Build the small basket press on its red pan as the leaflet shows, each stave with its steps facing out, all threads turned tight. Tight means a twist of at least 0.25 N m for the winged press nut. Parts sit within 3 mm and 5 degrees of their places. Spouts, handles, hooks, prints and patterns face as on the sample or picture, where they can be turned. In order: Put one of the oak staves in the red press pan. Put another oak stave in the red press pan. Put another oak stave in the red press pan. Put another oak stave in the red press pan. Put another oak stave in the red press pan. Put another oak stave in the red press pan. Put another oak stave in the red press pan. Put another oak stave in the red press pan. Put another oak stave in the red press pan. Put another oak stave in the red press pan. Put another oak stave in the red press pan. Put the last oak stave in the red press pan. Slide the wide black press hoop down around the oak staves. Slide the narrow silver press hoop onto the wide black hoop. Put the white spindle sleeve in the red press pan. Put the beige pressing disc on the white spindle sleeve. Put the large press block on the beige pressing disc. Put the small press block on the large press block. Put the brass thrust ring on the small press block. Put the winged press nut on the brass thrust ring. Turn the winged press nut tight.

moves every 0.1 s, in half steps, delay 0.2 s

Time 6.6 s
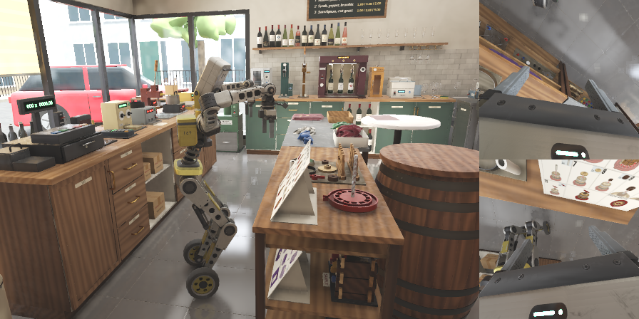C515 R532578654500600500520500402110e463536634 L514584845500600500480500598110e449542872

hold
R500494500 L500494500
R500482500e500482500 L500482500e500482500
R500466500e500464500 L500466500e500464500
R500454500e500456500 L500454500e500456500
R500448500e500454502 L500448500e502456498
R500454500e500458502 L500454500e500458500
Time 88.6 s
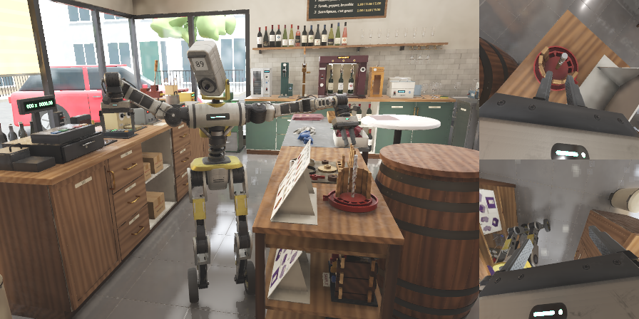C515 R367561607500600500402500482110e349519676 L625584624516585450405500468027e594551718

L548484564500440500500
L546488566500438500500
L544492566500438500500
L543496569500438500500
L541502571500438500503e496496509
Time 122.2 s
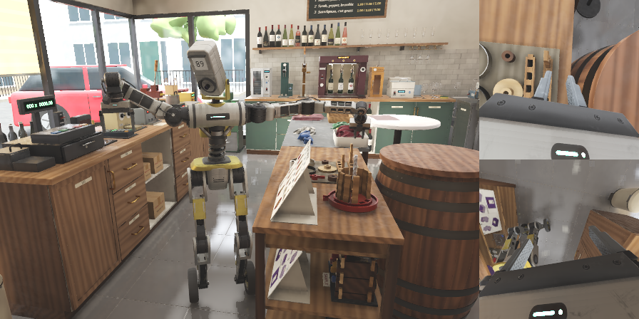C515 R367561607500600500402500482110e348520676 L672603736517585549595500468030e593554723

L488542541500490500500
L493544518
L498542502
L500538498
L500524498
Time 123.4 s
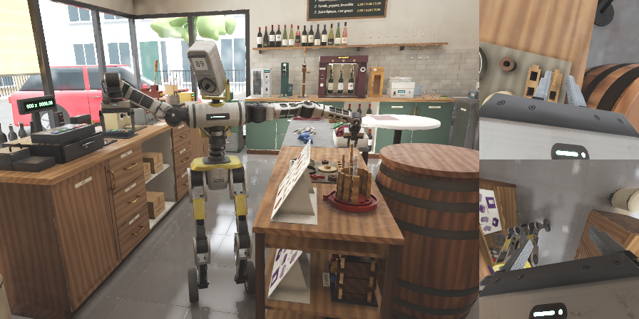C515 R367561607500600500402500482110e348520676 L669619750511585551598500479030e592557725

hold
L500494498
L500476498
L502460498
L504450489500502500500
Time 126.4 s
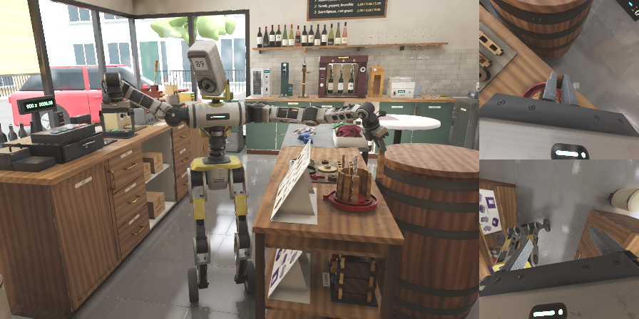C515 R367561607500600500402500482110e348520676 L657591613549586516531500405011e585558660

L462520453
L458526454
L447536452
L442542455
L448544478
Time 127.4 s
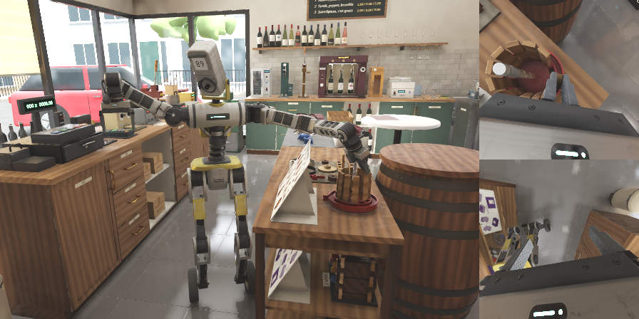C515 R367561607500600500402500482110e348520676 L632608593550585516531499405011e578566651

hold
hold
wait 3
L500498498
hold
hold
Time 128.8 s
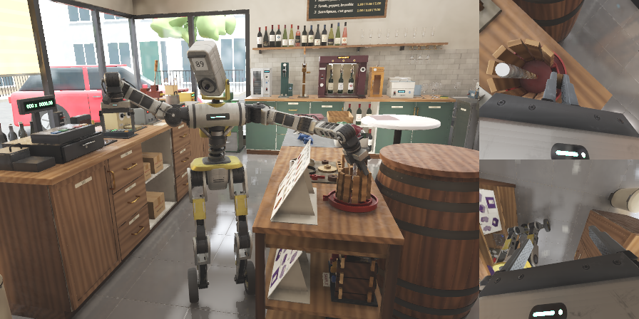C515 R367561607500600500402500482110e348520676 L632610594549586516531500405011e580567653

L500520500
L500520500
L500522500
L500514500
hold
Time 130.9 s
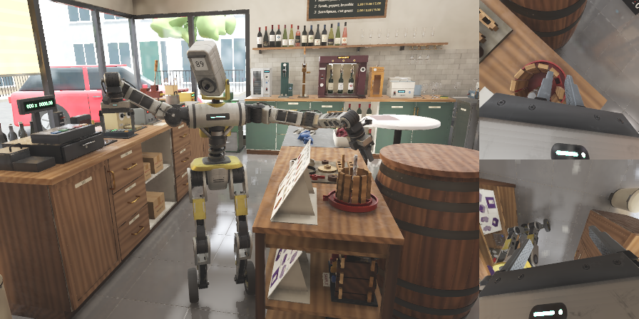C515 R367561607500600500402500482110e348520676 L640595605550585516531499405024e586562662

L521474534
L509488514
hold
hold
hold
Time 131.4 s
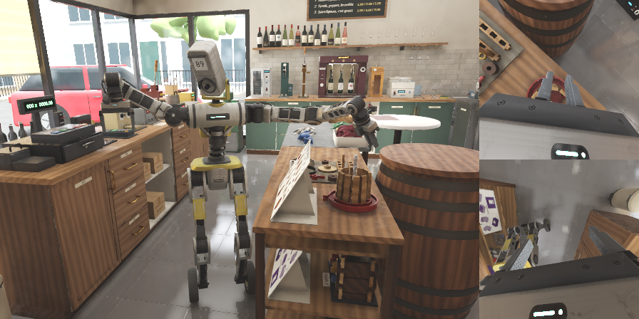C515 R367561607500600500402500482110e348520676 L648585617550585515531499405024e591558671

B500500498
B500500492
B500500481
B500500469
R498500500 L497500496 B500500459
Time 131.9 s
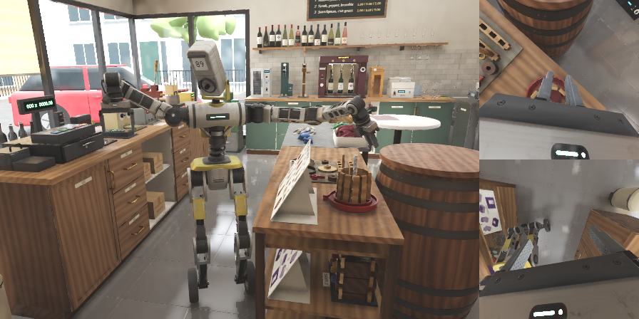C515 R366561608500600500401500483110e348520677 L648585616550585515530499405024e591558670

B500500450
R498500502 B500500441
L500498500 B500500434
L500498498 B500500429
B500500426
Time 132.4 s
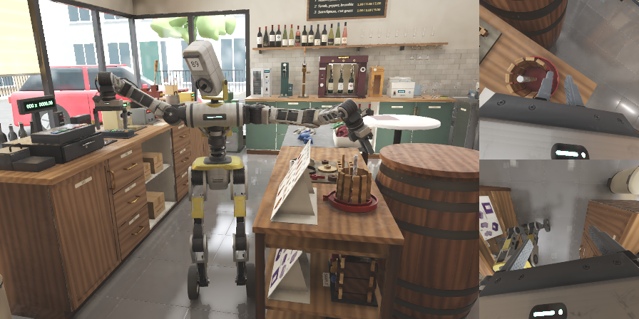C515 R352561626500600500400500500110e346520697 L631585586552585507514500401024e583558649

R500500500 B500500423
B500500422
L498500500 B500500424
B500500427
B500500431
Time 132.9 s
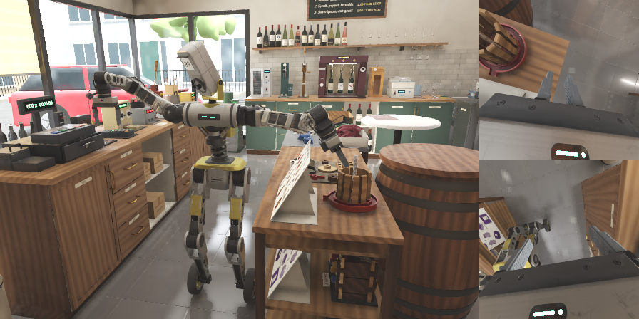C515 R335561662500600500404500528110e349520731 L591585543551585492485500401024e563558617

L502500502 B500500437
B500500445
B500500454
R500500498 B500500464
L502500500 B500500474
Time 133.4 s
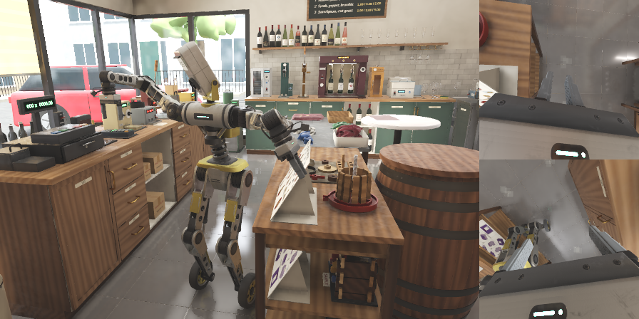C515 R329561696500600500414500551110e360520759 L547585517548585479461500408024e539558595

B500500485
R502500498 L504500501 B501500497
B503500508
L502502500 B506500519
B510500530
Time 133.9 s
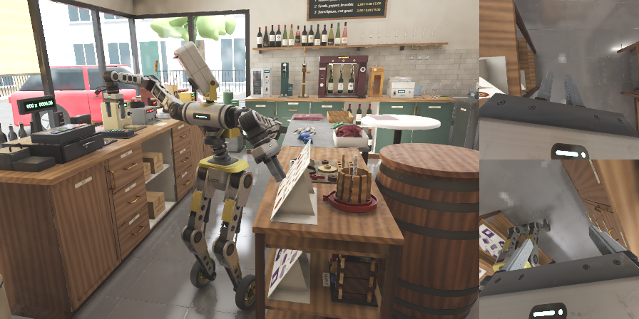C515 R329561707500600500419500559110e365520767 L531585511546585475453500412024e530558589

R500500498 L502502500 B515501540
R499500496 B518501549
L502502500 B521501557
B523501564
B525502569
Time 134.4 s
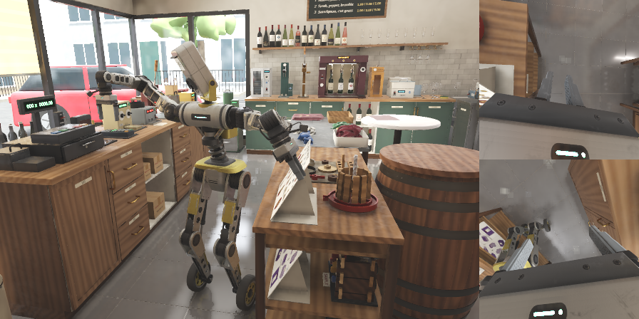C515 R326561684500600500412500548110e354520749 L552585516549585481465499406024e541559593

R502500498 L502500500 B526502574
B527502577
B528502578
B528502578
B527502576
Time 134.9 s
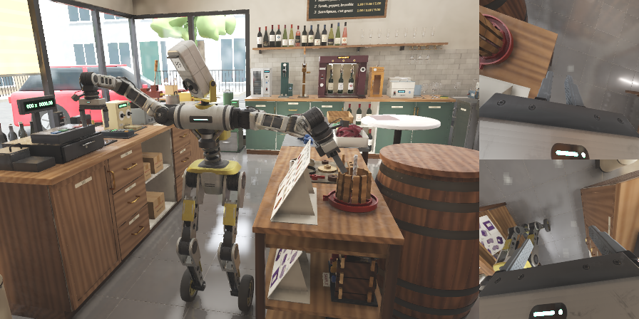C515 R329561635500600500403500523110e339519705 L592585534552585495491499400024e561558606

B526502572
B524501567
B522501561
L498500500 B519501554
B516501545
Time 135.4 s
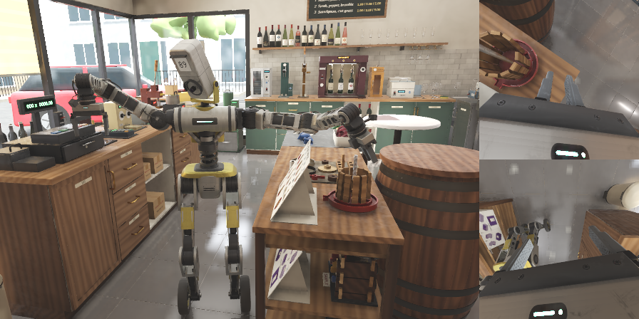C515 R347561586500600500400500494110e337519657 L628585563551585509519499402024e577558623

R498500502 L500500500 B512500535
B509500525
L498498498 B505500514
R498500502 L497500496
hold
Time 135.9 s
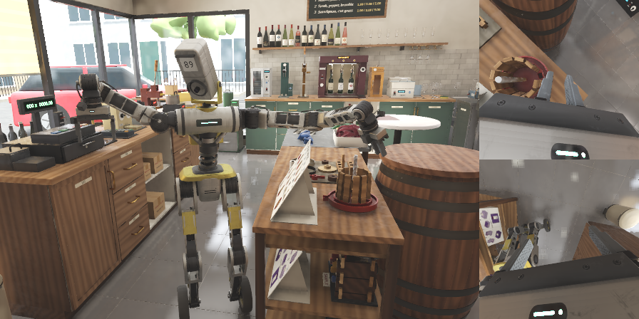C515 R362561562500600500402500479110e341520630 L643585584549585517534499406024e584558635

hold
hold
hold
L500480500
L501460504
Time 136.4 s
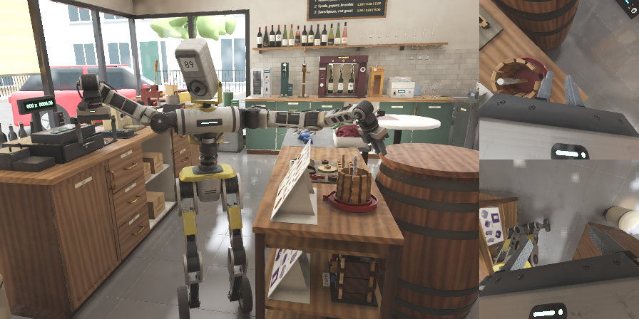C515 R363561561500600500402500478110e341520629 L643585584549585518535499406024e584559635

L505456515
L514464536
L522472569
L526480597500500500503
L526492615
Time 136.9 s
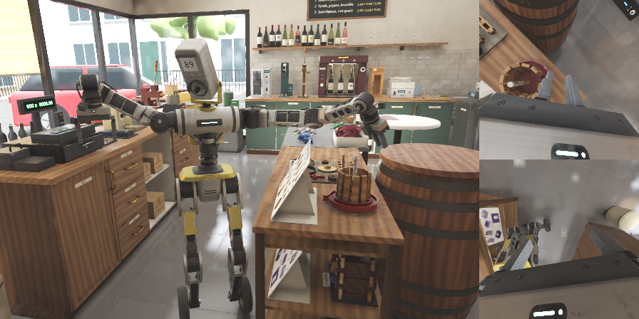C515 R363561561500600500402500478110e341520629 L645577588549585518535500406024e584555636

L521502622
L514510626500494500500
L508518625500484500500
L502524620500472500500
L498530617500462502503
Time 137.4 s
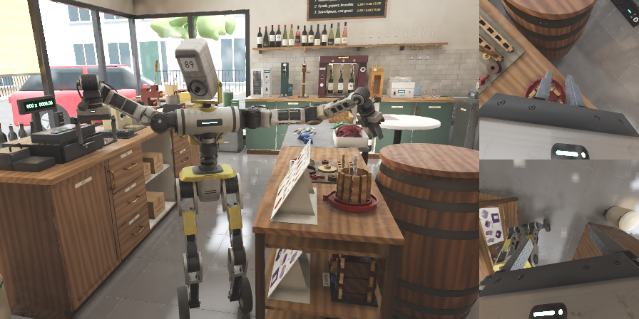C515 R363561561500600500402500478110e341520629 L652575619549585519537499407027e588556664

L493534612500454502500
L487536607500450500500
L482540602500450500500e483500548
L480544598500450502500e484500540
L475548597500452502500e480496543
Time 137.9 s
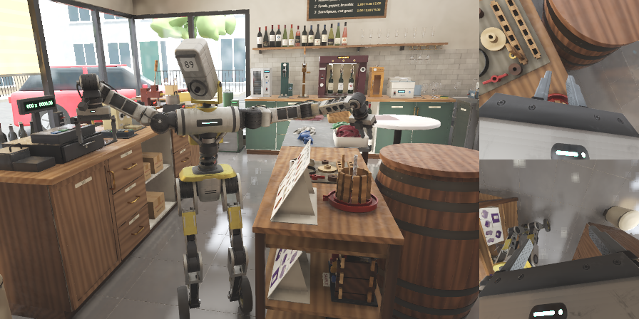C515 R363561561500600500402500478110e341520629 L651584650539585535568499426030e584553684

L471552598502454502500
L469558596500456500500
L466564593500462500500
L466564581500470500500
L470562563500480500500e478510533
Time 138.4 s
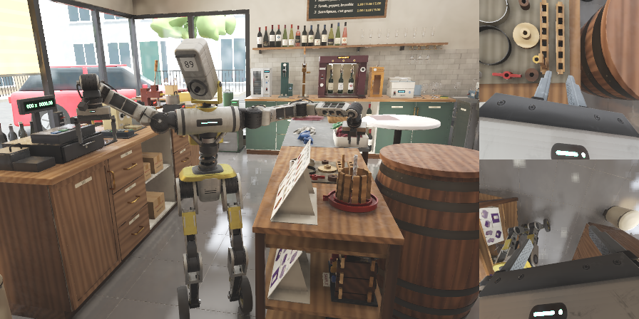C515 R363561561500600500402500478110e341520629 L645598678519585549593500463030e578553697

L483556536500490502500
L493550514
L498542502500498500500
L500534500
L500520498
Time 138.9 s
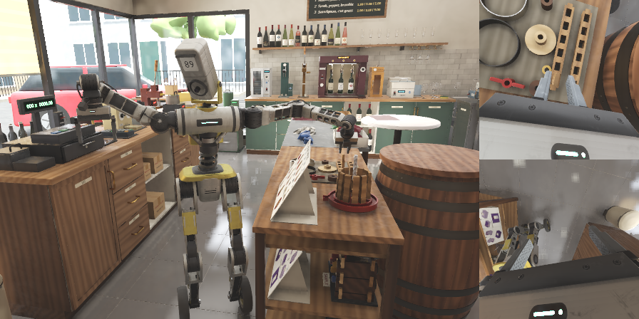C515 R363561561500600500402500478110e341520629 L639614692510585552598500479030e574554703

hold
hold
hold
hold
L500500500500500500470
hold
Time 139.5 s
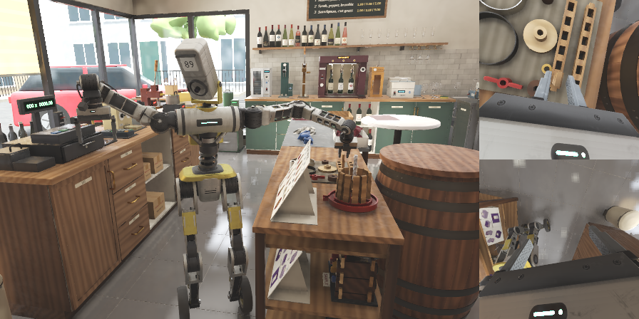C515 R363561561500600500402500478110e341520629 L639619692510585552598500480030e575554703

hold
hold
L500490500
L500472500
L504456497500502500500
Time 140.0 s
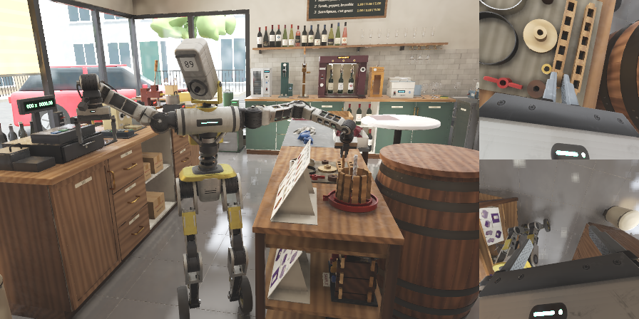C515 R363561561500600500402500478110e341520629 L639619692510585552598500480011e575554703

L508448490
L520448467500504500500
L534452438500510500500e530508457
L545462411500516500500
L549472394500524500500
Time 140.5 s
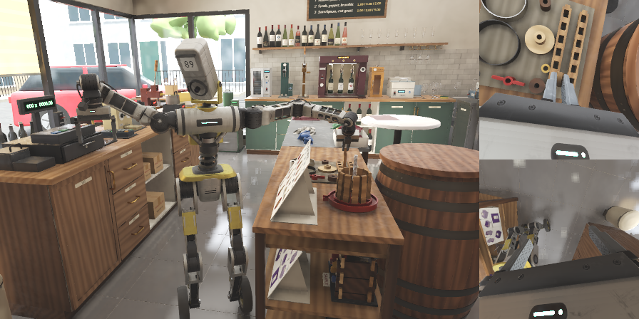C515 R363561561500600500402500478110e341520629 L641607689511585551598500478011e575552701

L547480384502528500500
L544486378502532498500
L538492378500534498500
L532496377500534500500
L525500374500530500500
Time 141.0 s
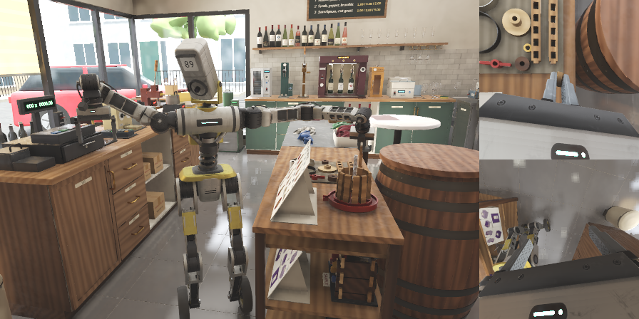C515 R363561561500600500402500478110e341520629 L653600659522585547590500457011e585556680

L518502370500528498500
L508506370500520498500
L497510370500510498500
L484512373500504500500
L470516377
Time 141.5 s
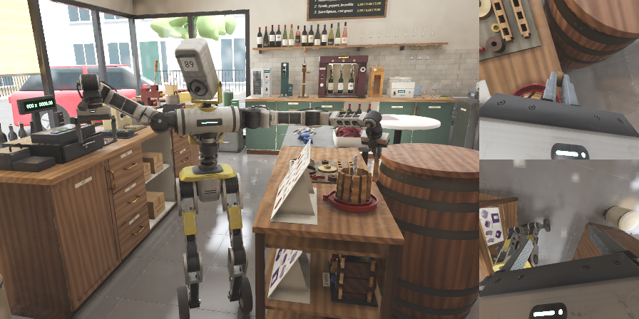C515 R363561561500600500402500478110e341520629 L658600624534585540576500435011e588560653

L461520400
L455522432
L455524471
L455522501500500500500e523516561
L461518520e524510567
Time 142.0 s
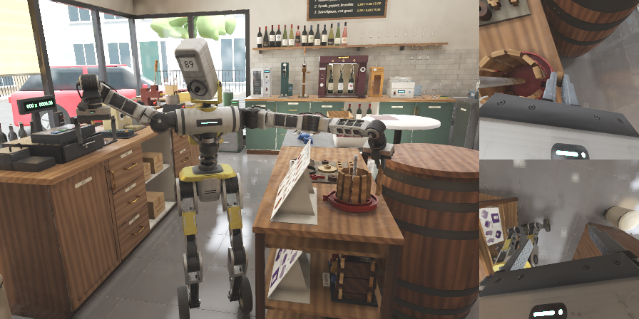C515 R363561561500600500402500478110e341520629 L649605596535585539574500433011e580561626

L467516527e518504559
L476510521
hold
L498500502
hold
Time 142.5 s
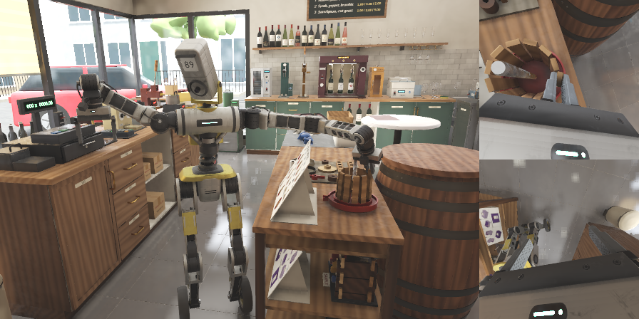C515 R363561561500600500402500478110e341520629 L639610599535585539574500433011e585563641

L500500500
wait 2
L498506498
L498514498
L498520498
L498520500
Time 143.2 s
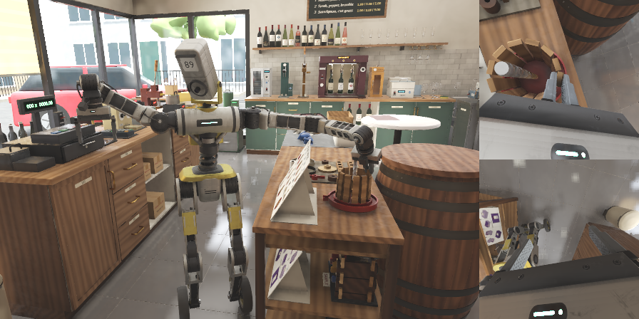C515 R363561561500600500402500478110e341520629 L639610599535585539574500433011e585564641

L500522500
L500522500
L500512500
hold
hold
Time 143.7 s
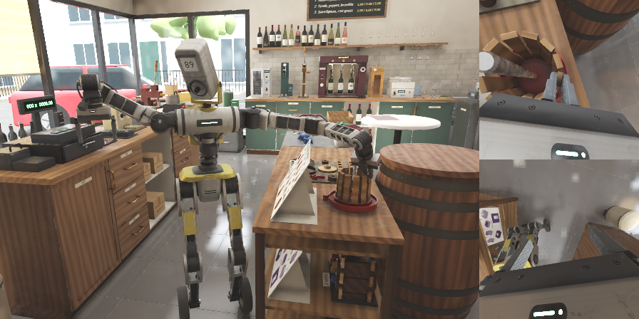C515 R363561561500600500402500478110e341520629 L638616599535585539574500433011e585565641

hold
L500502500500500500513
hold
hold
L500500500
L500488500
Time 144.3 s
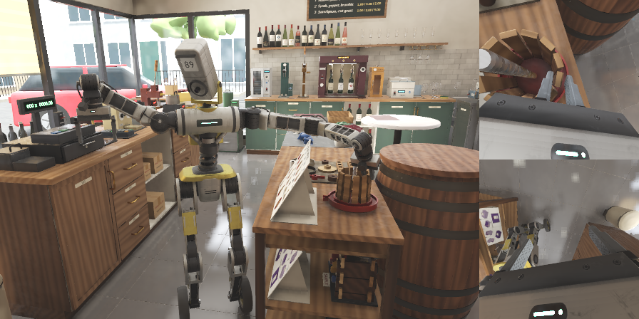C515 R363561561500600500402500478110e341520629 L638616599535585539574500433024e585566641

L500468500
L504452507500506500500
L510446520500516500500
L520450539500528500500
L528460557500542500500
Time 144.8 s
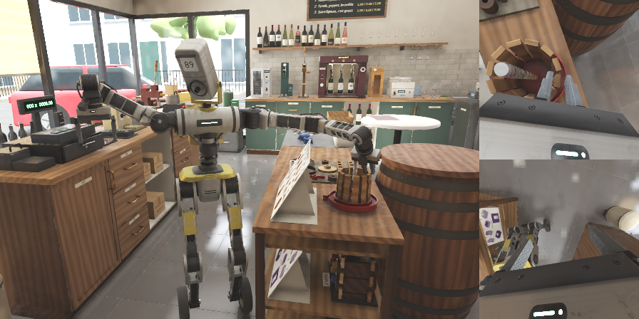C515 R363561561500600500402500478110e341520629 L639609600537585538572500431024e586564642

L529470570500554500500
L525478572500560500500
L521484571500562500500
L517492570502562500500
L513496571502562500500
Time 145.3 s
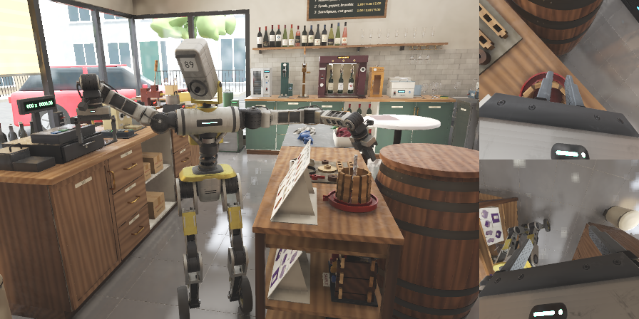C515 R363561561500600500402500478110e341520629 L646600617550585517533500406024e588558668

L506500570500562500500
L502504569498562500500e449488596
L498506568500564500500
L493510563500562498497
L488510562500560498500
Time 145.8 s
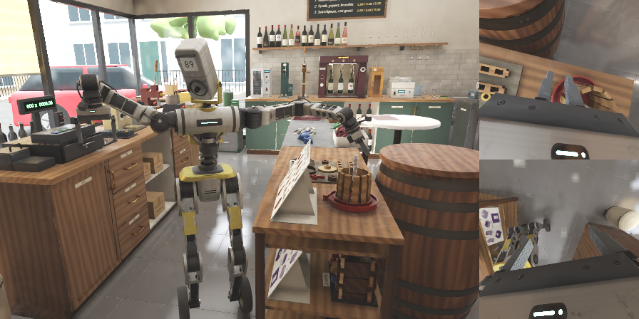C515 R363561561500600500402500478110e341520629 L649599636552584486475500403024e577552698

L486512558500558500500e460518545
L485514556500556500500e467532536
L481516555500558500500e471536528
L475518558500560500500e476534521
L469522559502560500500e482534514
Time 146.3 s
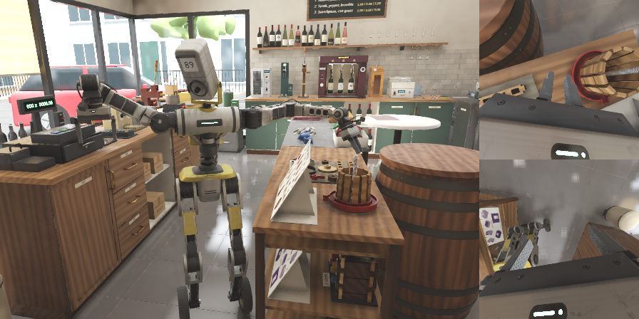C515 R363561561500600500402500478110e341520629 L645603652538584460428500431021e566555714

L466524560502562498500e486536509
L462526561500564498500
L458530562500566500500
L453532561500564500500
L451534561500564500500
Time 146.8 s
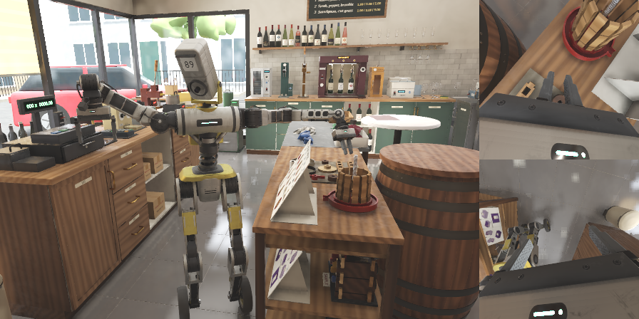C515 R363561561500600500402500478110e341520629 L636609669510583446402500481021e561564717

L448536562500564500500
L445536558500562500500
L441538559500562500500
L439542560500562500500e501514496
L434546557500560500500e495508503
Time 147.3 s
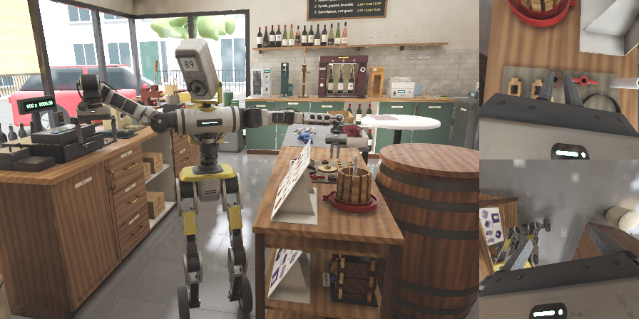C515 R363561561500600500402500478110e341520629 L622619686478583449408500540021e563567716

L432548555500560500500e494490509
L431548551500556500500e488480513
L431548543500550500500e481486516
L443544530500538500500e481500516
L460538512500522500500
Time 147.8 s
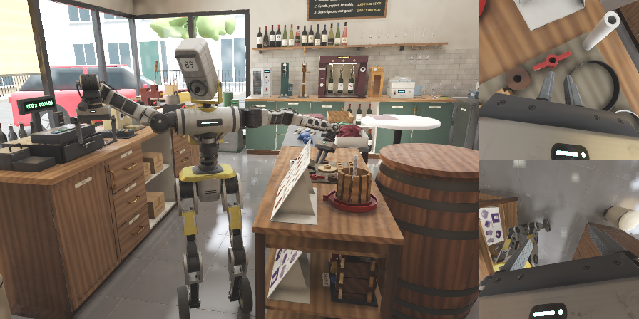C515 R363561561500600500402500478110e341520629 L604631701454583467443501582021e561567717

L478526501
hold
hold
hold
hold
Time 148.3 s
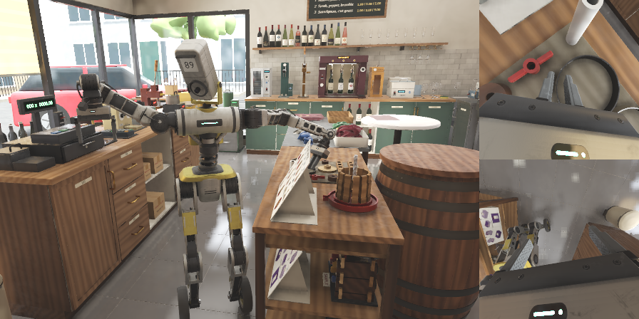C515 R363561561500600500402500478110e341520629 L597639704450583474455501589021e557567720

hold
L500520500502502502500
L500538502
L502540502
L500534502
L500520500
hold
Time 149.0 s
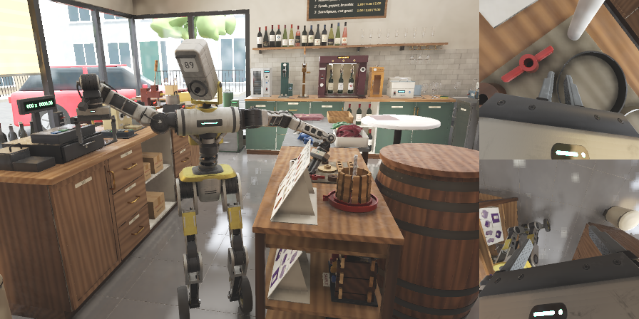C515 R363561561500600500402500478110e341520629 L597645704449582475456499590021e559570718

hold
L500500500500500500479
hold
hold
hold
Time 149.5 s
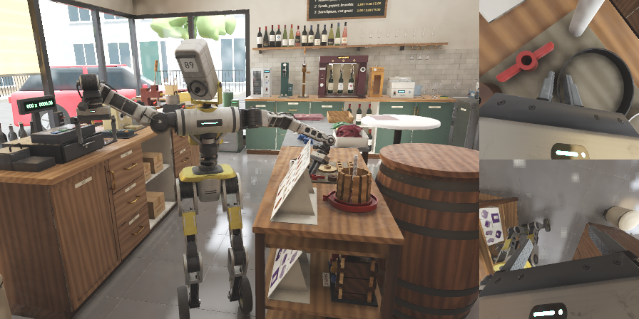C515 R363561561500600500402500478110e341520629 L597647704449583475455499590006e559572717

hold
hold
L500480500
L502458498
L510446490500498500500
L525442474500496500500
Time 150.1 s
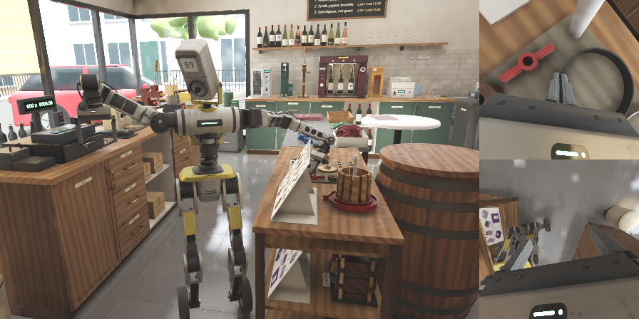C515 R363561561500600500402500478110e341520629 L597645704449583475456500590003e559571718

L546438454500494502500
L562436434500492502500
L567438421500490502500e548492455
L568438414502490500500
L567440408500488500500
